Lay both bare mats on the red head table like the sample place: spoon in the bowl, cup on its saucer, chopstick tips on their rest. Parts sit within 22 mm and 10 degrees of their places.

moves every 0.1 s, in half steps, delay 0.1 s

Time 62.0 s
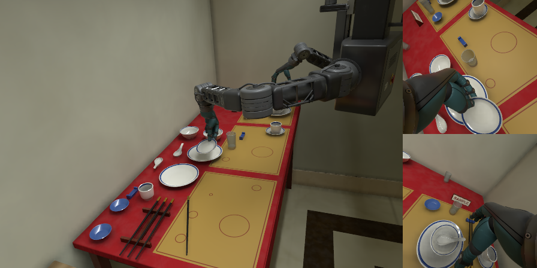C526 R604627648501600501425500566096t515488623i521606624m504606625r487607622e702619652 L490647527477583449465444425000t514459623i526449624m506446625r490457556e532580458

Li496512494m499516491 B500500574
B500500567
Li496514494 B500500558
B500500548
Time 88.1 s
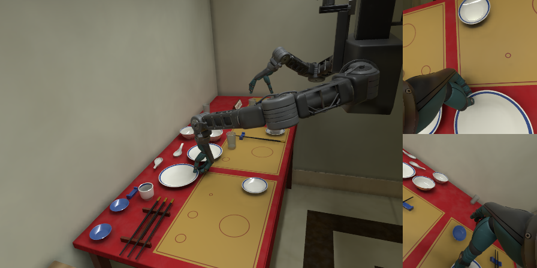C526 R569627625500600501408500539096t515488623i521606624m504606625r487607622e660619660 L471666494433574490427433489000t515455623i519443625m504441624r488443621e547586445

hold
L502500499501500502500
L502494499498500509500
L502480499499500517500
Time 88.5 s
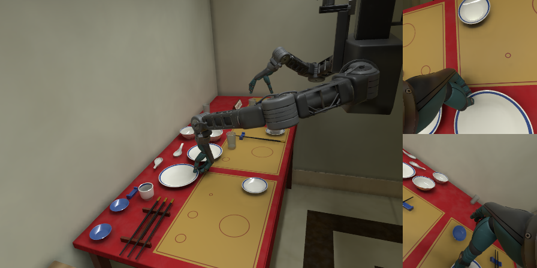C526 R568627625500600501408500539096t515488623i521606624m504606625r487607622e660619660 L471666494433573490428432489000t515454623i518443625m504441624r488443621e547586445

L502460501497500526500
L504442501497500532500
L502428501497500532500
L507428496497498526500i502521490m500506498r500501500
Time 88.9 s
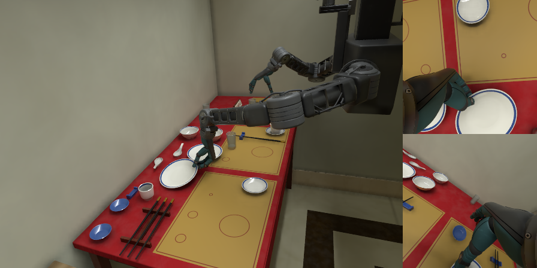C526 R569627625500600501408500539096t515488623i521606624m504606625r487607622e660619660 L472658494421560488441420491000t515455623i517442625m504443623r488447620e549583439

L513434486497496518500
L524448466499492511500
L537464446500488506500t503468481i498517492m500505498r500503499
L551474429499482504500
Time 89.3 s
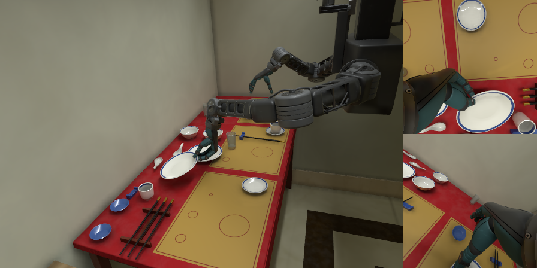C526 R569627625500600501408500539096t515488623i521606624m504606625r487607622e660619660 L474646491415551485450414490000t517456624i523444624m504443623r488446621e554579432

L560482418499480502500e555494432
L564488411500478500500t502467481i496516493r500504498e560498433
L565492408500478500500e568504433
L565496408498478501500e571510436
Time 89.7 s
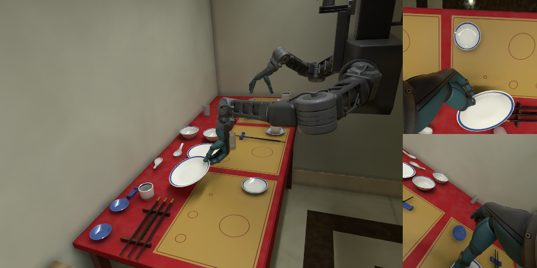C526 R569627625500600501408500539096t515488623i521606624m504606625r487607622e660619660 L487642473418550473452414483000t517456624i524444624m504443623r488447620e564578418

L567498408498478501500e577512441
L567502408498478501500
L565506408501478502500
L565512408500478500500
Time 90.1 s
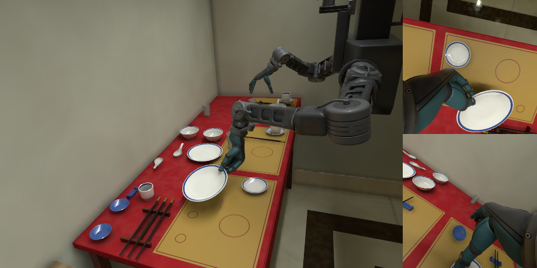C526 R569627625500600501408500539096t515488623i521606624m504606625r487607622e660619660 L501642454423550461456413477000t517456623i523444624m504443623r487447620e579580406

L564516411498478501500t501468482i497517493r501504498
L559520416498480501500
L552520427499482502500
L542516442500486500500e560512485
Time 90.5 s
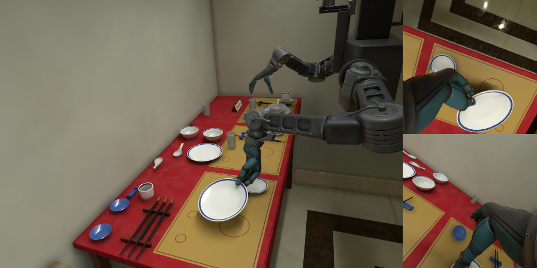C526 R569627625500600501408500539096t515488623i521606624m504606625r487607622e660619660 L513645436429550450459413471000t517457624i524444625m504443623r488447620e596583398

L528510461498490501500
L515504479
hold
L499500498
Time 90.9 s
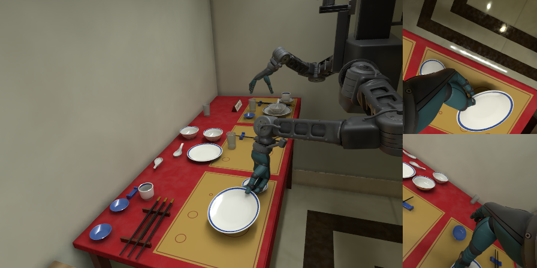C526 R569627625500600501408500539096t515488623i521606624m504606625r487607622e660619660 L519648429432550446461413469000t517457624i524444625m504443623r488447620e606584395

hold
hold
L500514500502498499500t500468481i496518492m501505498
L502532501503498495500
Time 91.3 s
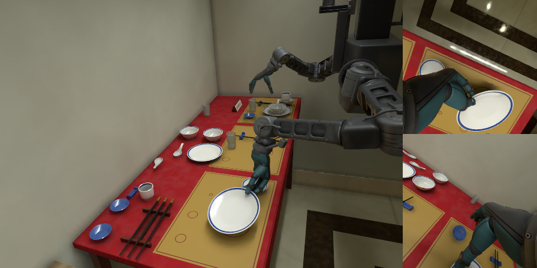C526 R569627625500600501408500539096t515488623i521606624m504606625r487607622e660619660 L519648429432550446461413469000t517457624i524444625m504443623r488447620e606584395

L503552503509500489500
L501562504514502484500
L500560500519500478500t500466481r501506497
L498546499518500476500
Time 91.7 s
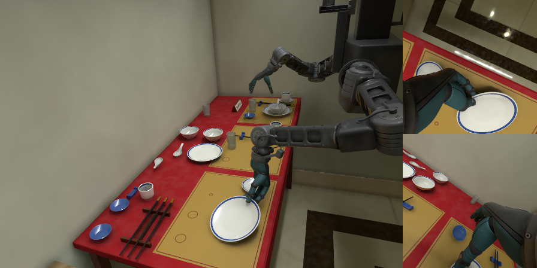C526 R569627625500600501408500539096t515488623i521606624m504606625r487607622e660619660 L519659429437560450454420463000t517457624i527446624m505443623r488446620e603584396

L498532499517500479500
L498522499514500484500i493518491
L499514498507500490500
L499508498505500495500t500469483
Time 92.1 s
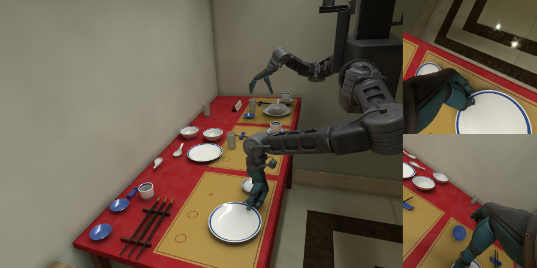C526 R569627625500600501408500539096t515488623i521606624m504606625r487607622e660619660 L519665429446572457444431454000t515455623i520443625m505442624r488446620e599584397

Li503517493r501508496
hold
Lt505470484
Li502518492
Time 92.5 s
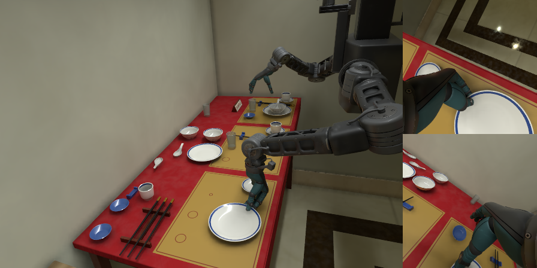C526 R569627625500600501408500539096t515488623i521606624m504606625r487607622e660619660 L519666429447573457443432454000t513455623i518443625m505442624r488444621e598583397

hold
L500500500502500499500t502484493i501510497m500503499r501505498
L500500500502502499500t499500500i499500500m500501500r500501500
Lt500502500i499498500m500498500r500498500
Lt500504500i499496500m500496500r500496500
L500500500500498500500t500511500i500493500m500492500r500495499
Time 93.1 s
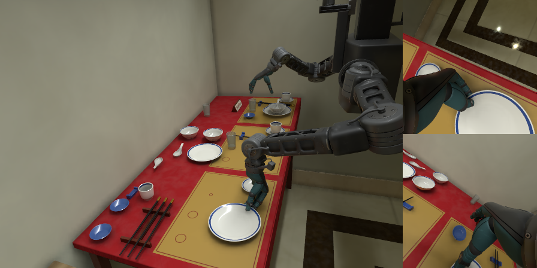C526 R569627625500600501408500539096t515488623i521606624m504606625r487607622e660619660 L519666429447574458442433454002t513457623i518441625m504441624r488442621e598583397

Lt501514501i502493500m500490501r500493500
L508500506t501510501i502498500m500489501r500496500
L521498517t501504501i502501500m499489502r500498501
L529486523t501500500i502502500m499490502
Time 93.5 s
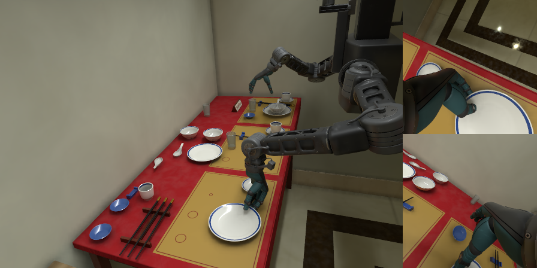C526 R568627625500600501408500539096t515488623i521606624m504606625r487607622e660619660 L520665430447574458443432453020t514470624i519435625m505435624r488436621e598583397

L529464521m499491502e525506493
L515448516499498498500m500496501e517506495
L499446519501494498500m500506500e500504500
L484456538505484495500m500510500
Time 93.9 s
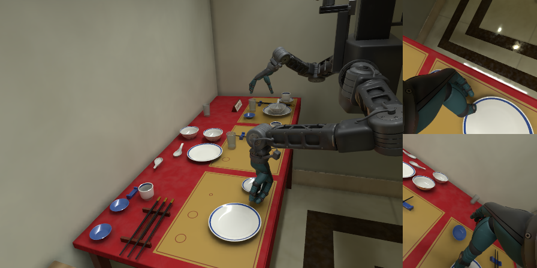C526 R569627625500600501408500539096t515488623i521606624m504606625r487607622e660619660 L524658434448574457443433453023t515469624i521436625m504426626r488436622e602584396

L471468566510470491500
L462476594515458487500
L457476610516452485500
L454476617519450486500
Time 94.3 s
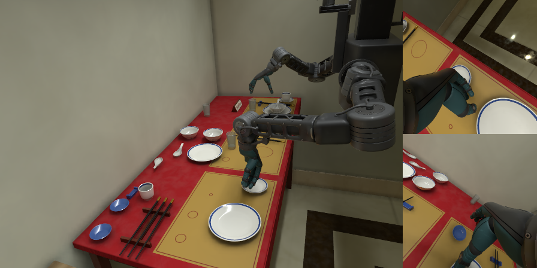C526 R569627625500600501408500539096t515488623i521606624m504606625r487607622e660619660 L519652448463581454451441436018t515469624i521436625m504436626r488436622e590582400

L454476617521448488500
L456480616522446490500
L456482616523446491500
L456486616524448495500e444486551
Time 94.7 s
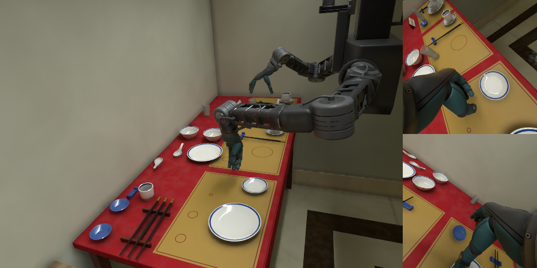C526 R569627625500600501408500539096t515488623i521606624m504606625r487607622e660619660 L511648471488589457474455415018t515469624i521436625m504436626r488436622e572579411

L456490615527448499500e450488550
L458494614525448501500
L458498614525448501500
L460500613526448503500
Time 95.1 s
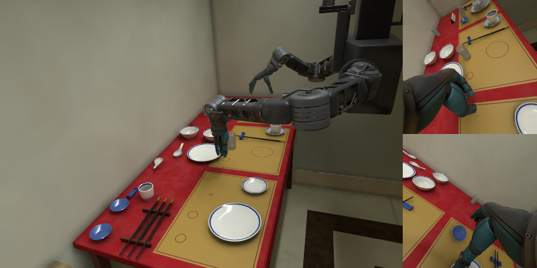C526 R569627625500600501408500539096t515488623i521606624m504606625r487607622e660619660 L503646495503595470506470405018t515469624i521436625m504436626r488436622e561577422

L460500613525446507500
L460500613524446510500e471496544
L460500613522448512500e469492551
L462500613522448512500e468488557
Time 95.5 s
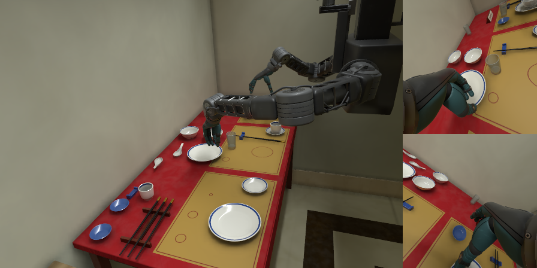C526 R569627625500600501408500539096t515488623i521606624m504606625r487607622e660619660 L495647519507599489541487410018t515469624i521436625m504436626r488436622e554577431

L462500615521446515500e468490563
L462504615520446517500
L462508615518448520500
L464512614516448520500
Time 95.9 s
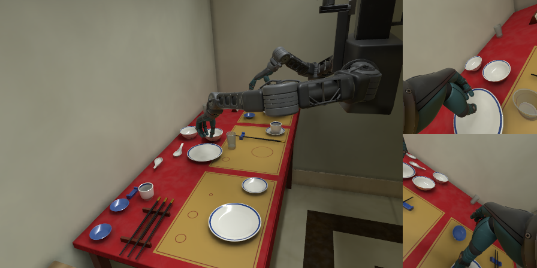C526 R569627625500600501408500539096t515488623i521606624m504606625r487607622e660619660 L488646539501600502568501427018t515469624i521436625m504436626r488436622e547575445

L465510616515448523500
L463510619511446524500
L463508619510446526500
L467508609507450525500e501532648
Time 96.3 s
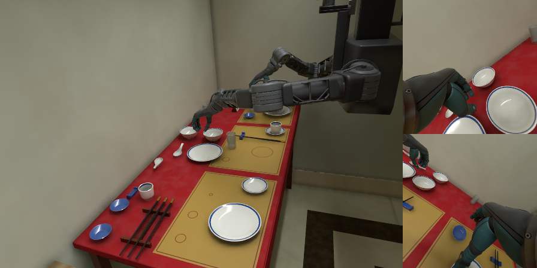C526 R569627625500600501408500539096t515488623i521606624m504606625r487607622e660619660 L480649566484598509590519460018t515469624i521436625m504436626r488436622e542580466

L471508594506458521500
L476506569503468518500
L484504544499478513500
L492502523500488508500
